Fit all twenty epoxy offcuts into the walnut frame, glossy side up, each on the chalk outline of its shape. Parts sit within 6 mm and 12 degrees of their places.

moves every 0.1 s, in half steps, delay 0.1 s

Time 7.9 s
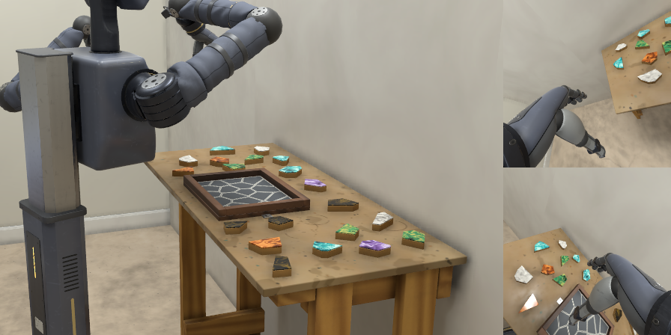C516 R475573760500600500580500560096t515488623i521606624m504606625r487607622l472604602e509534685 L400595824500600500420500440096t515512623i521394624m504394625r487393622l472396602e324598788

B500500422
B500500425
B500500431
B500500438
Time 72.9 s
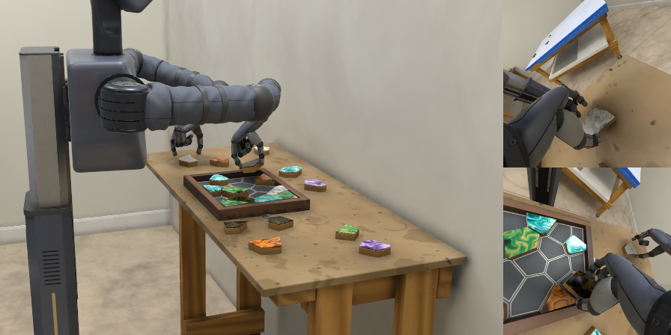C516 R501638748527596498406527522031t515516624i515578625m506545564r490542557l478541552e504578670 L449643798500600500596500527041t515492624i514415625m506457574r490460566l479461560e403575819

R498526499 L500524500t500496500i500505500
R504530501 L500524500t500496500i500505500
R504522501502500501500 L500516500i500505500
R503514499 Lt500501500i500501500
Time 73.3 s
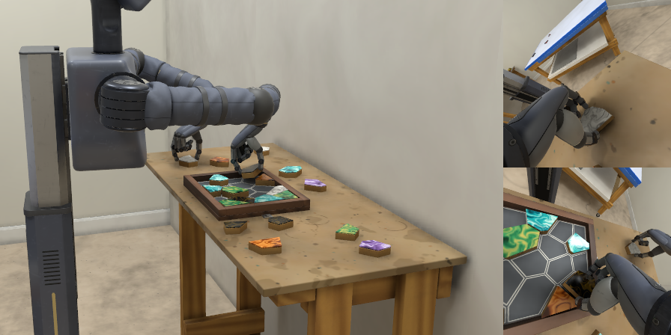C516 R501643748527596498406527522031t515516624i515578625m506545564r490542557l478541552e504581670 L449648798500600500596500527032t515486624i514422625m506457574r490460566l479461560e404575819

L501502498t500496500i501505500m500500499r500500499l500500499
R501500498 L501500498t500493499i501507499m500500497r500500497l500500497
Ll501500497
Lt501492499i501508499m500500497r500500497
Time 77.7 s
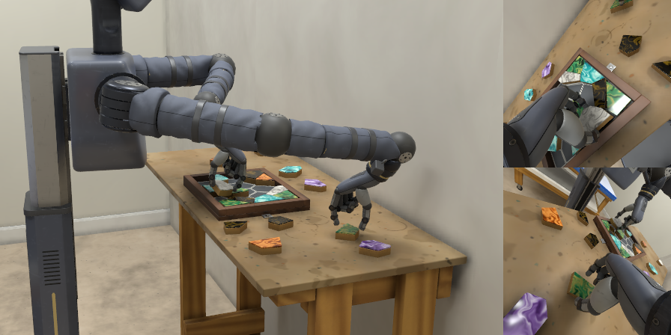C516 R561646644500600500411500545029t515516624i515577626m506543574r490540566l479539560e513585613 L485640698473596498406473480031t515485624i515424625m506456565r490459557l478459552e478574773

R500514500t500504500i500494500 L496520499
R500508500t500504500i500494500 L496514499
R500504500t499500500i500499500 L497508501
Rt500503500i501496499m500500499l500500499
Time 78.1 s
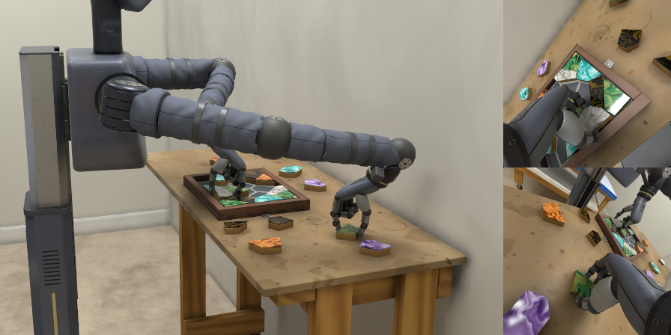C516 R561649644500600500411500545024t515519624i515573626m506543574r490540566l479539560e513586614 L484644697473596498406473480031t515485624i515424625m506456565r490459557l478459552e478576773

R500502500t500507499i501493498m500500497r500500497l500500497
Rl501500497
Rt500508499i500493499m500500497r500500497
R497496501m500500497r500500497l501501498 L498500499t500494500i500506500r500499500
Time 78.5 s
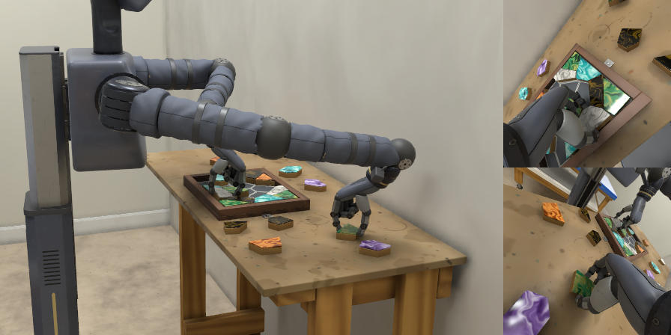C516 R561649644500600500411500545024t515519624i516572625m506543572r490540563l479539557e513586614 L484645698473596498406473480031t515485624i515424625m506456564r490459557l478459552e478576773

R494480506500502500500t501507499m500500497l500500498 Lt500498500i500502500
R488458518502504501500m500500497r500500497l500500498 L500498500t500501500i500499500r500501500
R470436545502508504500m500500497r500500497l500500498 L500492500t500502500i500498500r500501500
R449426569503512507500e492474461 L499480502t500503500i500497500
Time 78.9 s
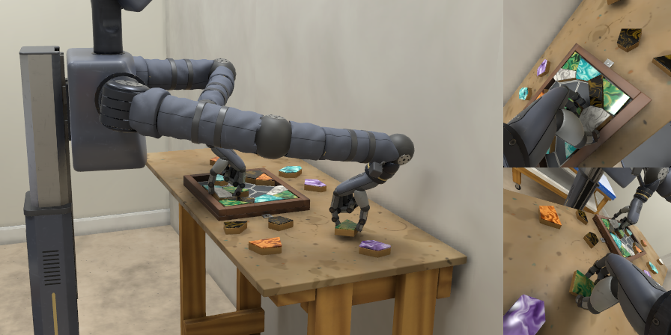C516 R560645646500600500411500546023t515519624i515572625m506543568r491540561l479540555e513585611 L484644697473596498406473480032t515486624i515423626m506456565r490458558l478459552e478576773

R433440590504518508500t500507499m500501497r499501498l500501498e493480464 L499462504t500504500i500496500
R423460605506520509500e496494478 L503448514t500506500i500492500m500501504r500500502l500501503
R420482610506520509500e498508492 L511450538501502498500t500504500i500494500m500500506r500501506
R420494613506522509500i501492499r500502499l500501499e498512499 L521462569502502494500m500501507
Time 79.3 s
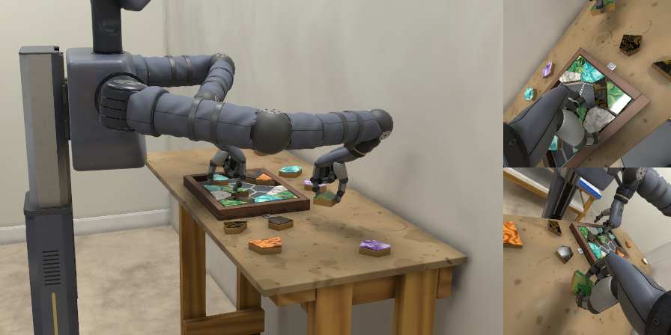C516 R547633664495600503417494556024t515519624i515572625m506544565r490540558l479541553e511581604 L484637699473596498406473480038t515490624i515418626m506456565r490459558l478459553e477572775

R419500614508522510500e500516507 L532480600501502491500m500500506l500500502
R419500614508522510500e501516513 L543494620499504490500r500500502
R417500613509522508500e504518522 L554500625501504488500r500500502l500500502
R418502611509522508500e506514528 L563500619501504488500r500500502
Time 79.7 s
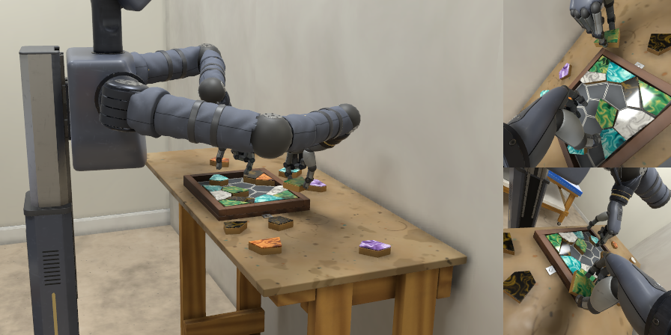C516 R530631687490599508427487568024t515519624i515572626m506544565r490542557l478541552e512583605 L491632718479598499404479482042t515493624i515414626m506457573r490460564l478460556e463567793

R420502610509520508500 L572498608501504488500r500500502l500500502
R420504610510520507500 L583500599500504486500
R420506613510522507500e506514549 L594502589500502486500l501500501e464506522
R420508613510522507500e506508557 L603504580501502488500e487504506
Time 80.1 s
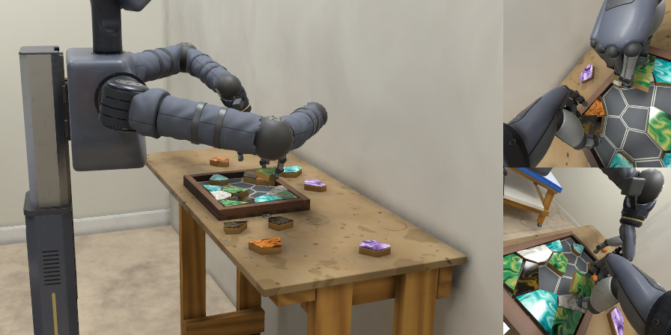C516 R513632711486598515439479577024t515519624i515572626m506544565r490542557l478542552e513587613 L507632742487599500402488485042t515493624i515414626m506457574r490460566l478460558e447569807

R423514608508520506500e504508563 L609504570501504488500l501501501e507506493
R427520598509520504500e503510564 L609508560501504488500e520510492
R440522583509516504500e500508558 L593508545501502488500e524510485
R453520563508512503500 L571508531501502491500
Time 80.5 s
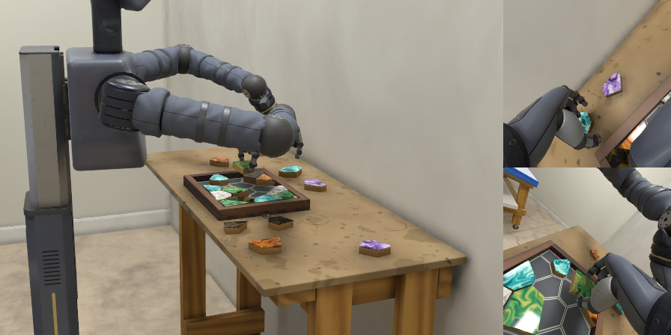C516 R495635736485596524454472584024t515519624i515572626m506544565r490542557l478542552e514588629 L532633759496600500401496488042t515493624i515414626m506457574r490460566l479461559e448570806

R473516537504508501500 L545504516
R485510519 L523502506499500497500
hold
R499502502
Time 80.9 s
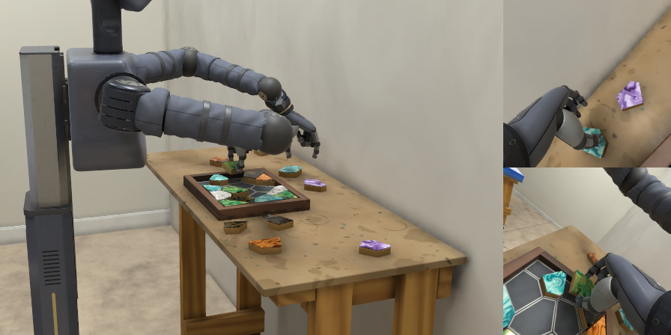C516 R490638744485595527458469585024t515519624i515572626m506544565r490542557l478542552e514589633 L541634763499600500401499488042t515493624i515414626m506457574r490460566l479461559e451572804

hold
hold
R501506496500502500500
R502516494497504501500
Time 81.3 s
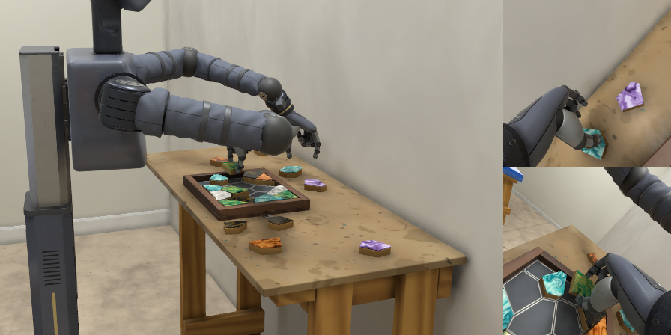C516 R489638744485595527458469585024t515519624i515572626m506544565r490542557l478542552e514589633 L541634762500600500401500488042t515493624i515414626m506457574r490460566l479461559e451572804

R499526497
R496528502
R495524504
R498514503 L500500500
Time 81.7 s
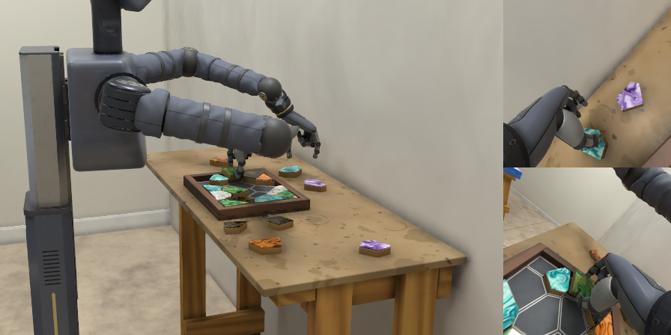C516 R489643743485595526459470586024t515519624i515572626m506544565r490542557l478542552e513591633 L541634762499600500401499488042t515493624i515414626m506457574r490460566l479461559e451572804

hold
R500500500
R500500500
hold
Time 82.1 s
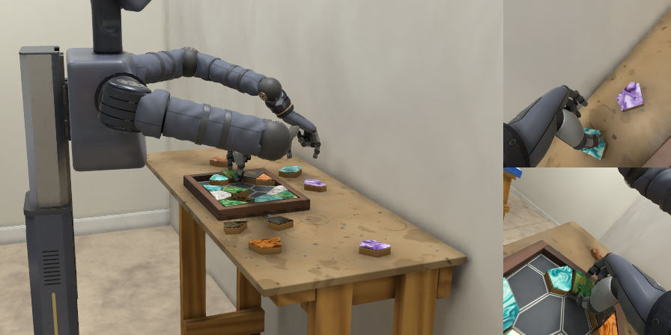C516 R489644744485595526459470586024t515519624i515572626m506544565r490542557l478542552e513593634 L541634762500600500401500488042t515493624i515414626m506457574r490460566l479461559e451572804

Rt500505499i501494499 L501500498
Rt500502500i500498500 L502502494
Rt500499500i500501500 L503502485
R501492496498500499500t500498500i500502500 L509504465
R501480488t500497500i500503500 L516506443
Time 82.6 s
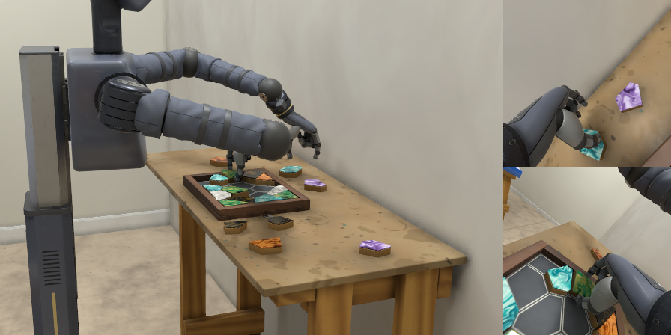C516 R489644744485596526459470586026t515518624i515573626m506544565r490542557l478542552e513592634 L541635760500600500401499488042t515493624i515414626m506457574r490460566l479461559e453572803

R502462465498504499500t500496500i500504500 L520514427
R501450438497508498500t500497500i500506500m500499504r500499504l500500502e512438443 L522522421e552508455
R503452408493512496500i500504500m500500506l501498505e508424416 L518528426e546510456
R502462389491514496500m500500506l500499504e497428400 L514528442e537512462
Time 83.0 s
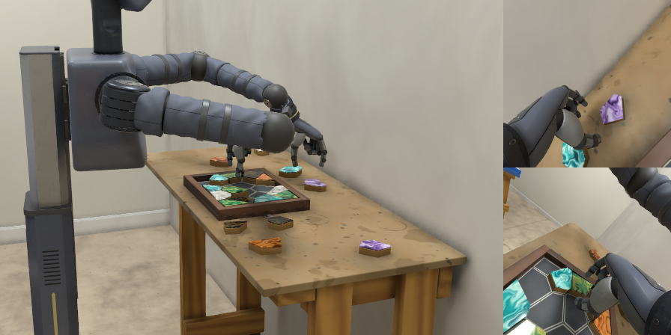C516 R489637737487596525461472588031t515515624i515577626m506544565r490542558l478541552e515585627 L545638747499600500401499488042t515493624i515414626m506457574r490460566l479461559e461574796

R501480380488514497500m500500506r500500502 L509524465e520516477
R502494379488514497500r500500502l500500502 L504516483e511510488
R502500379488514497500 L501508496
R502502379488514497500r500500502
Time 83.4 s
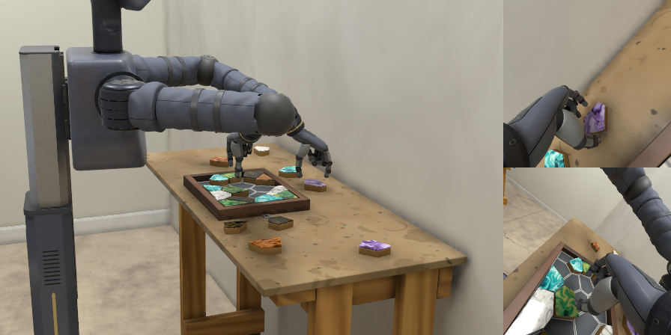C516 R490632712493598519470480593032t515514624i515579626m506544573r490541562l478540556e512571604 L547643738499600500401499488042t515493624i515414626m506457574r490460566l479461559e466576790

R503500377488514497500r500500502l500500501
R503502377488514497500r500500502l500500501
R504508378488514497500
R504516378487514498500r500499501
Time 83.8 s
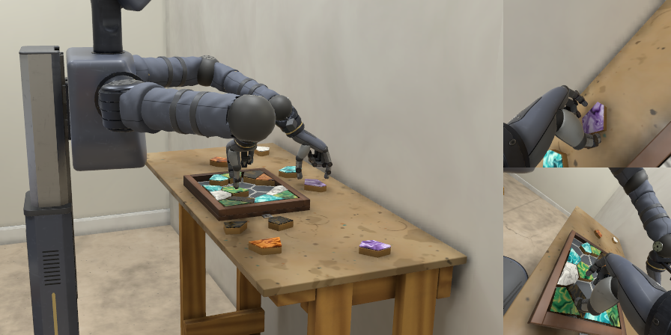C516 R491632682498599511482489598032t515514624i515579626m506544574r490541565l478540558e495570574 L547643738499600500401499488042t515493624i515414626m506457574r490460566l479461559e466576790

R504526382488514499500r500499501l501499501e402510406
R502532389488512499500e404510424
R503536408488510499500 L500500500
R502534432491508499500
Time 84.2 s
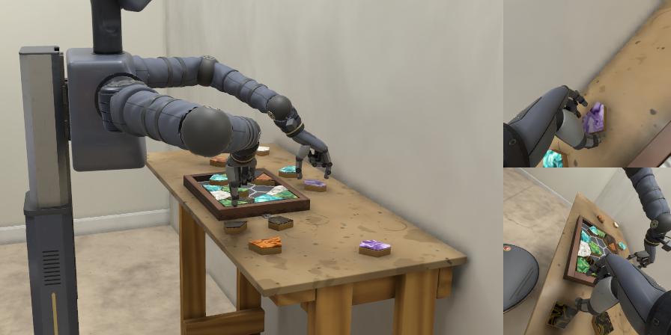C516 R491638658500600504492496600032t515514624i515579626m506544574r490540566l479539559e475572557 L547643738500600500401500488042t515493624i515414626m506457574r490460566l479461559e466576790

R502528458
R502520479497502501500
hold
R501504498
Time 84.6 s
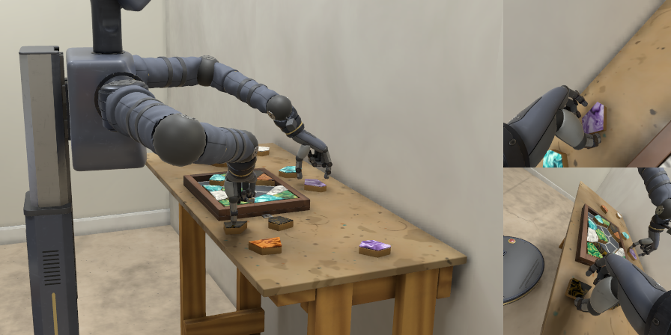C516 R492643650500600501495499600032t515514624i515579626m506544574r490540566l479539559e470574554 L547643738499600500401499488042t515493624i515414626m506457574r490460566l479461559e466576790

hold
hold
L499510502t500496500i500503500
L499522502501500498500t500495500i500504500
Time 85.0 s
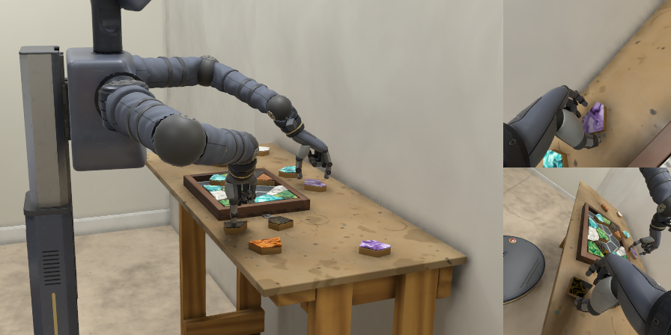C516 R492643650500600500495500600032t515514624i515579626m506544574r490540566l479539559e470574554 L547644738500600500401500488042t515492624i515415626m506457574r490460566l479461559e466577790

L499526502i500504500
L500522500t500496500i500505500
L500516500t500496500i500505500
L500508500i500505500
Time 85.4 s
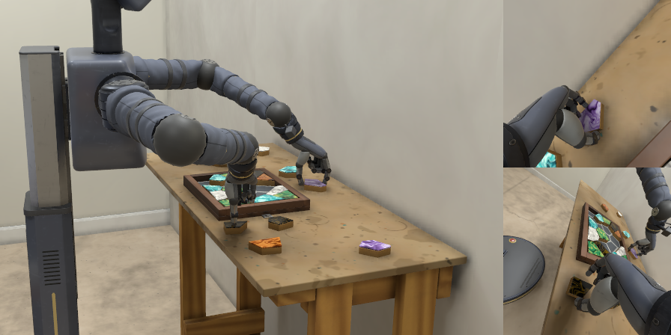C516 R492643650500600500495500600032t515514624i515579626m506544574r490540566l479539559e470574554 L547649738500600500401500488034t515487624i515420626m506457574r490460566l479461559e466579790

Lt500501500i500501500
Lt500497500i501504500r500500499
Lt500493499i501507499m500500497r500500497l500500498
hold
L498498499498502499500t500492499i500508499m500500497r500500497l501500497
L493482496498508499500m500500497r500500497
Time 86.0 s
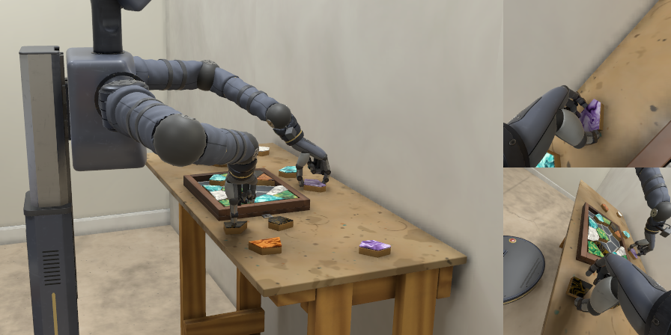C516 R492643650500600500495500600032t515514624i515579626m506544574r490540566l479539559e470574554 L547649738500600500401500489031t515486624i515422625m506457571r490460563l479461557e466580790

L487460491499518497500m500500497r500500497l501499498
L468440476499540494500i501508499m500500497r500500497l500500498
L449432461497564493500e462460542
Re501500498 L437444451496580492500t501493500m500500497r500499498l500500498e459462540
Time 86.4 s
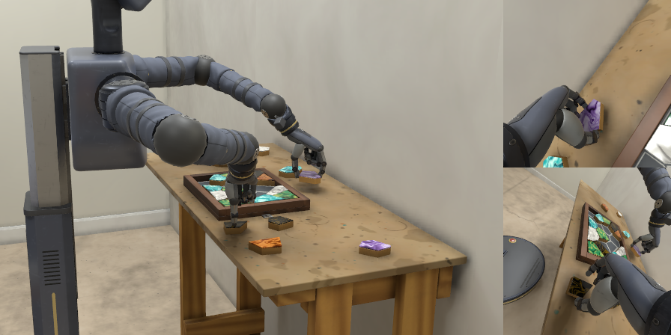C516 R492643650500600500495500600032t515514624i515579626m506544574r490540566l479539559e470574554 L543640735503600499401503510031t515486624i515423625m506456568r490460560l479460555e463576794

Re501500498 L433464448494586491500e464468532
Re501500498 L434482451493586493500e474480521
L442492454492580494500m500499499r500499499l500499499
L445498453491576496500e489542509
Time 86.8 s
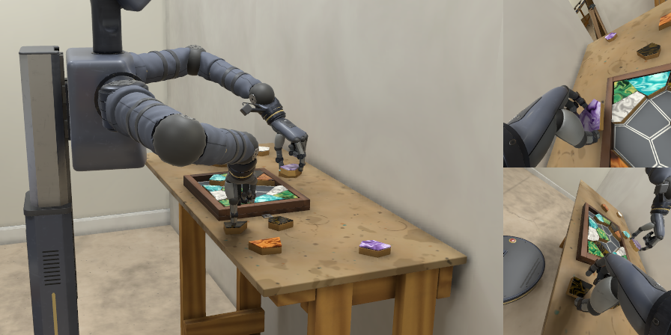C516 R492643650500600500495500600032t515514624i515579626m506544574r490540566l479539559e470574554 L527633723506599492430510570032t515486624i515423625m506456565r490459559l479460553e455570801

L441502451489580498500e496590499
L433506448488590499500t500492499r499499499e509600482
L431508445487596501500e525580466
L432510440487598501500e544556448
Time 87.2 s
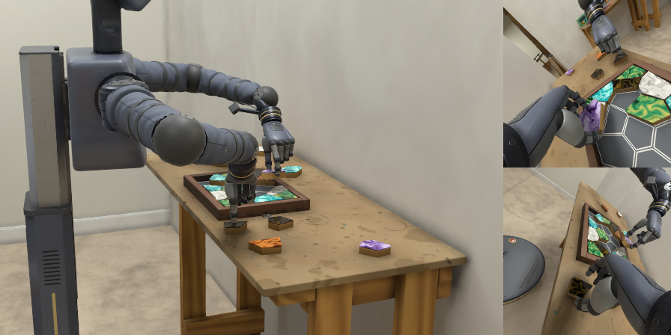C516 R492643650500600500495500600032t515514624i515579626m506544574r490540566l479539559e470574554 L514634712499598482485517597032t515486624i515423625m506456565r490458558l478459552e457587798

L435514442489592502500e550542440
L446516452492576504500e547528440
L460514466494556506500e538518451
L476512482498532503500
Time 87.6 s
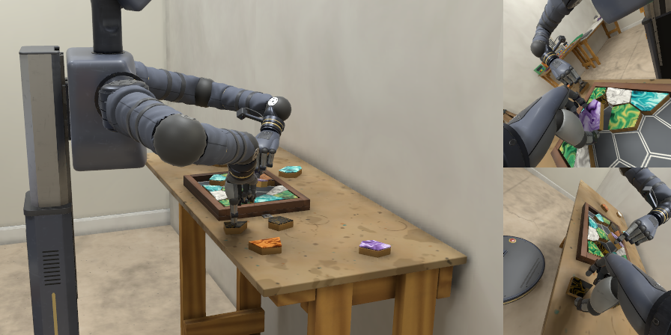C516 R492643650500600500495500600032t515514624i515579626m506544574r490540566l479539559e470574554 L502637702486597480538524589032t515486624i515423625m506456565r490458558l478459552e466594787

L488508492499514502500
hold
hold
L500498500500500500500
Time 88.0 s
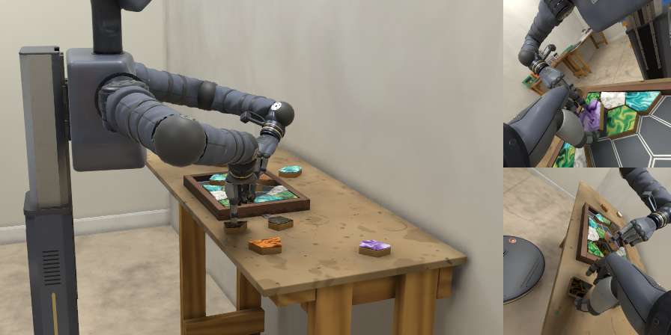C516 R492643650500600500495500600032t515514624i515579626m506544574r490540566l479539559e470574554 L500638701484597480544525586032t515486624i515423625m506456565r490458558l478459552e467595785

hold
R500504500t500505500i500495500 L502502501
R502514501 L505510503
R502522501498500499500t500505500i500494500 L505520503
R502524501t500504500i500493500 L502528501
R500520500t500504500i500493500 L498530496
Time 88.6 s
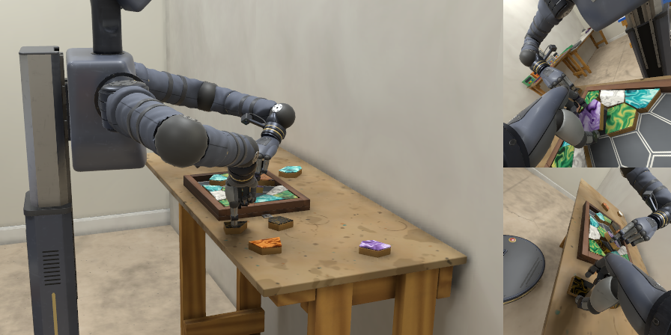C516 R492647650500600500495500600025t515519624i515574626m506544574r490540566l479539559e472574555 L501641701484597480544525586032t515486624i515423625m506456565r490458558l478459552e467597784

R500512500t500504500i500493500 L496520495
Rt500501500i500496499 L497510498
R500502500t500506499i501492498m500500499r500500498l500500499
Rt500507499i501492498m500500497r500500497l500500497 L500502500
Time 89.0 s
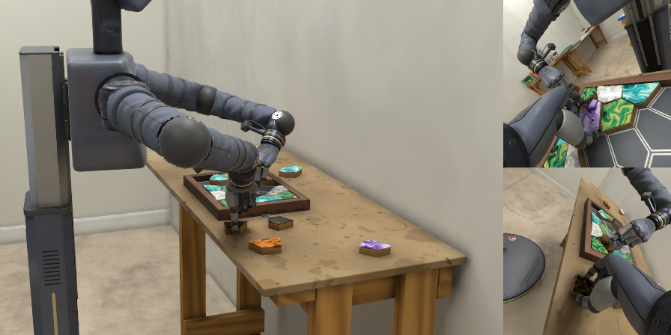C516 R492649650500600500495500600022t515520625i515570626m506544574r490540566l479539559e472575555 L500644700484597480544525586032t515486624i515423625m506456565r490458558l478459552e467598784

Rt500509498i501491498l501500497
Rm500500497r500500497
R499494502m500500497r500500497l501501498 Lt500495500i500504500
R497474508t501508499m500500497l500500498 Lt500499500i500501500
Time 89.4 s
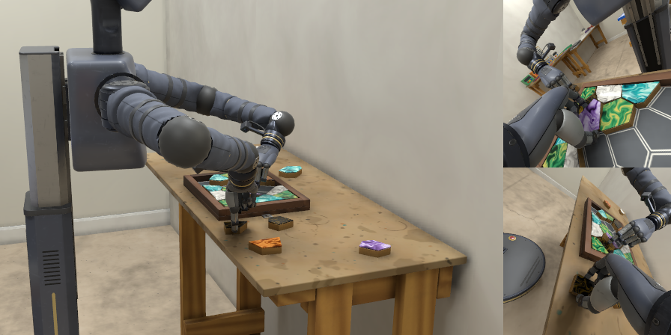C516 R492649650500600500495500600021t515520624i515569626m507544571r490540563l479539557e472575555 L500645700484597480544525586032t515486624i515423625m506456565r490458558l478459552e467598784

R492452523503498499500m500500497r500500497l500500498 L500496500t500501500i500499500
R484432549506496502500m500500497l500500498 L499488502t500503500i500498500
R477430574508494503500e554476534 L499476502t500504500i500497500
R473446595511494502500m500501498r500501499l500501499e579474558 L501458506500498500500t500506500i500493500m500500502r500500501l500500501
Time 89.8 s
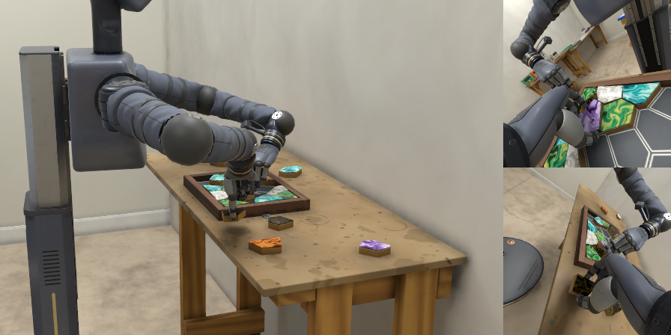C516 R490640655500600502494498600021t515520624i515569625m507544567r490540559l479539554e474573557 L500644700484597481544525586034t515487624i515421625m506456565r490458558l478459552e467598784

R471468605511494502500e590482570 L503448521501490498500t500508500i500491500m500501505r500501504l500501504
R468486606512492503500e590492584 L506454549504476498500t500506500m500500506l500501503e467470553
R467494608512492503500t500508499m500500499r499501499l500501499e585500593 L506466581504460498500i500496500m500500506r500500504l500500503e437470576
R467498608513494502500e578510600 L507482613507446497500t500501500m500500505r500499503l501500502e412472588
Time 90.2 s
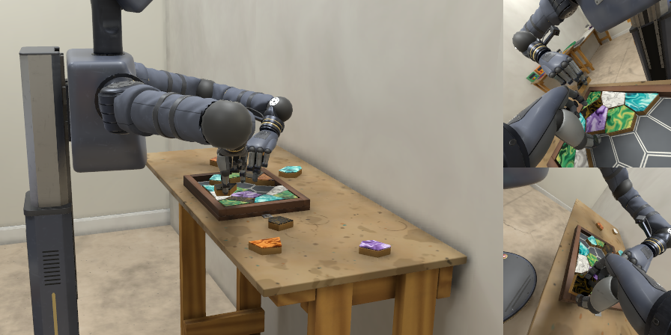C516 R484632680497599510488490599022t515520624i515569625m507545565r491541558l479540553e497569577 L502633707488597481533522592046t515495624i515412625m506456570r490459561l478460556e460591794

R467500608513494502500e568522603 L504496630507438497500r500500502e391476591
R467500608512492503500e557530605 L501500635508434498500r500500502l500500502e380472583
R468502606512492503500e547536606 L495500634510432499500l500500502
R469506604512494503500e535544605 L486500630510432499500r500500502
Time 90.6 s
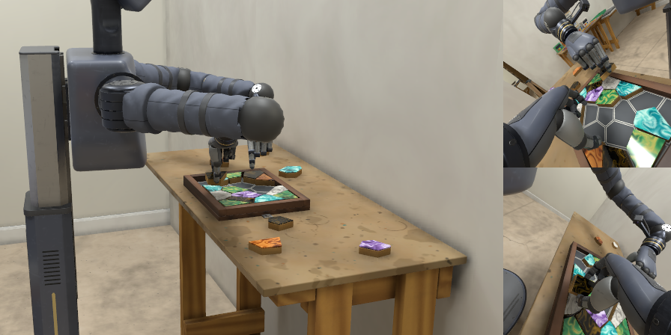C516 R477632700495598517483482597022t515520624i515569625m507545564r490541558l478541552e508573594 L503632731497598482495518598047t515496624i515411625m506456574r490459564l478460558e442587808

R470510603512494503500e525546603 L475500628509432501500r500501501
R471514601512494503500 L464500625511432502500r500501501l501501501
R475518592511494502500 L454504623509432504500
R481520572509496501500 L445508619508432506500
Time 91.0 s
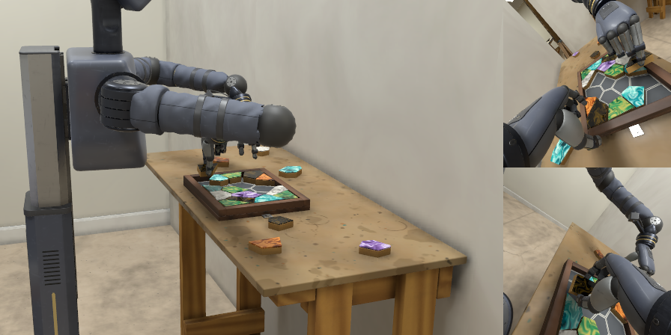C516 R469634725490596525478473594022t515520624i515569625m507545564r490541558l478541552e514584621 L497632763504599491442510581047t515496624i515411625m506456574r490460566l478461560e408579819

R488520550507498500500 L438516615508434506500
R494514527504498501500 L434526610508436506500
R498508511 L437532598507442507500
R501504503 L448534578506454506500
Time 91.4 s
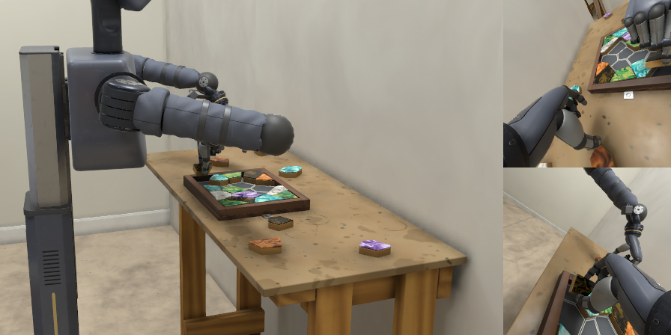C516 R467637735489595529476470592022t515520624i515569625m507545564r490541558l478541552e514588628 L486636785504600497413505549047t515496624i515411625m506456574r490460566l479461560e388574818

L462534557504466505500
L479526532501480503500
L490516515502492501500
L497508505502498501500
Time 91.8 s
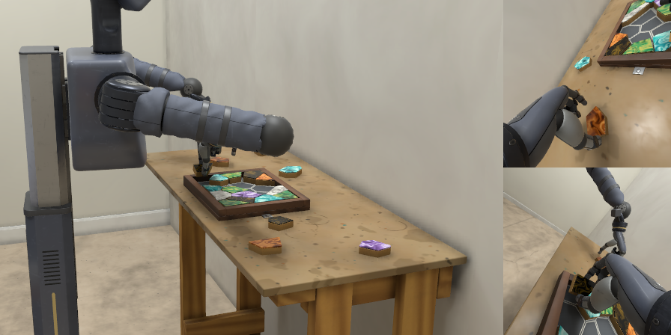C516 R467637735489595529476469592022t515520624i515569625m507545564r490541558l478541552e514589628 L477643798501600499403501524047t515496624i515411625m506456574r490460566l479461560e378571815

hold
hold
R502508497 L501510498t500498500i500502500
R503518495500498500500 L499520497t500495500i500505500
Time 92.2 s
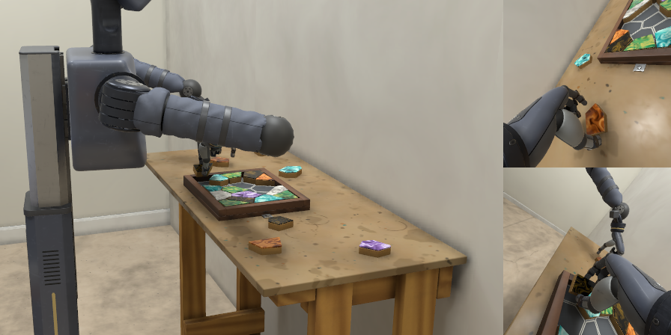C516 R467637735489595529476469592022t515520624i515569625m507545564r490541558l478541552e514589628 L477644798500600500403500524047t515496624i515411625m506456574r490460566l479461560e378571815

R503528499 L499524497
R501532503 L501520498t500496500i500505500
R497524505 L500514500t500496500i500505500
R498514503 L500508500t500496500i500505500
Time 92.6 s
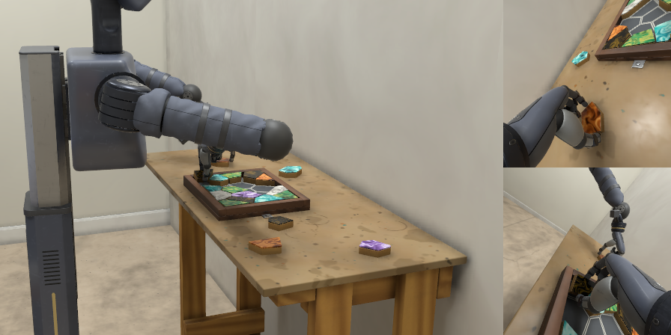C516 R467643735489595529476469592022t515520624i515569625m507545564r490541558l478541552e513593628 L477648798500600500403500524040t515491624i515417625m506456574r490460566l479461560e380572816

R499506502 Lt500496500i500505500
R500502500 Lt500498500i501503500
Lt501494500i501507500m500500497r500500497l500500498
Ll501500497
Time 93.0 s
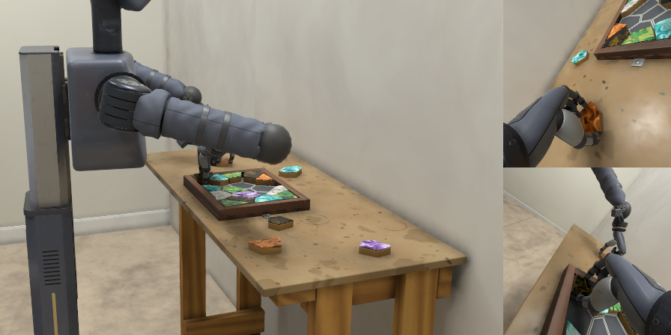C516 R467644736489595529476469592021t515520624i515569625m507545564r490541558l478541552e513593628 L477649798500600500403500524037t515490624i515419625m506456574r490460566l479461560e380572816

Rt500506499i501494499r500501500 L500496500t501492499i501508499m500500497r500500497
Rt500502500i500498500 L499480494500506500500m500500497r500500497l501499497
Rt500499500i500501500r500499500 L498458484498516499500m500500497r500500497
R502492497500502500500t500498500i500502500r500499500 L498438463497538498500t500492500m500500497l500500498
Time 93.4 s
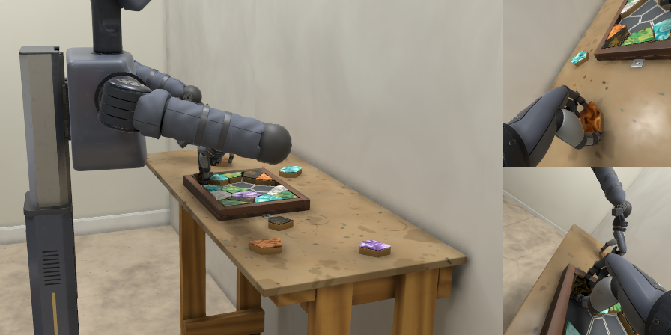C516 R467645736489595529476469592022t515520624i515569626m507545564r490542558l478541552e513593628 L477647798500600500403500525036t515489624i515420625m506456570r490460562l479461557e380572816

R508480491500506500500t500496500i500503500 L498428441497562498500m500500497r500499497l500500498
R523460472498520499500t500496500i500504500 L498438424496584495500
R542448451496536499500t500489500i500513500m500499504r500500502l500499503 L496460413493596496500m500500497l500499498
R563450427496554499500t500491500i500513500m500500506r500498503e490504414 L496480408491600496500
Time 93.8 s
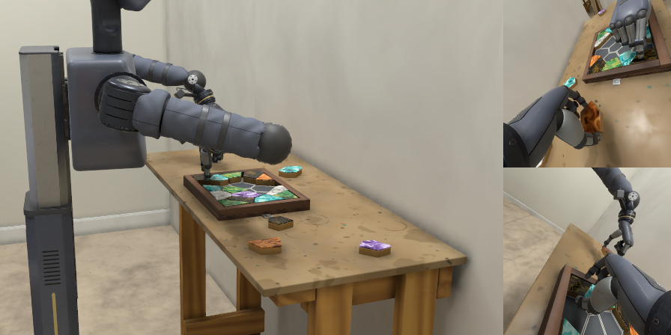C516 R469640733491595529482470594027t515517625i515573626m507545564r490541558l478541552e513593625 L476634787502600498422503562036t515489624i515420625m506456567r490459559l479460554e381572816

R578462412493564500500t500494500m500500506r500499506 L497494407489602498500m500499498r500499499l500499499
R584480407493570500500m500500506l500500502 L500498406490602501500e620528511
R587494406492572502500 L499500408492602502500e634524501
R588500405493574503500r500500502l500500502 L499500408492602502500e643526487
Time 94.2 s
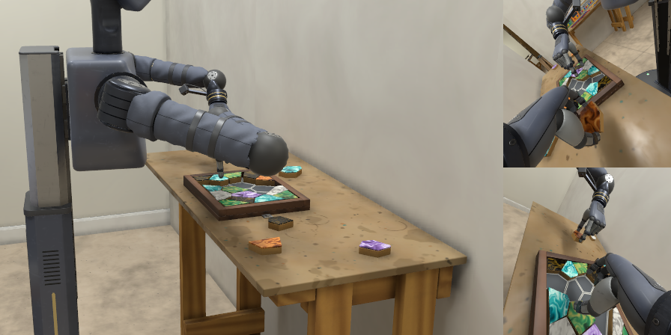C516 R487632713505597525530475592041t515508625i515585626m507544572r490540563l478540556e508595602 L475632764498599490494510599037t515489624i515420625m506455564r490458558l478459553e408579819

R588502405493574503500m500500501r500500502 L497502407492600504500e651526471
R588502405492572504500l500500502 L497504407493600507500e655526455
R588502405492572504500 L497506407496600507500e656524436
R588500405494572506500l501500501 L499512408496596507500e648524418
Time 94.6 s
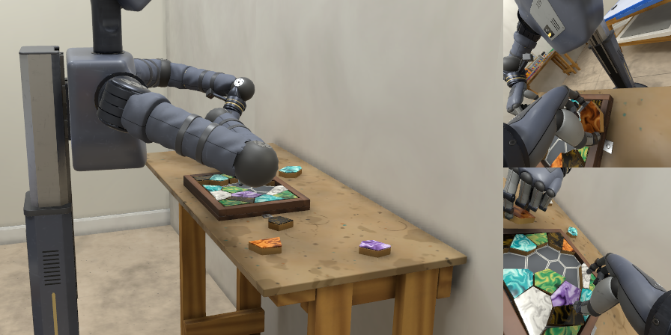C516 R504632695512598517570480569041t515508625i515586626m507544574r490540565l478540557e504595592 L474632747488599489556515582037t515489624i515420625m506455564r490458558l478459553e432583813

R589502406494572506500 L500516413497590508500e635522405
R589502406494572508500 L497518428498574506500e605520411
R589502406494574508500l500499501 L498516446499556504500e574506429
R589500406497574508500 L497512469499534502500t502492500i500507500e545492453
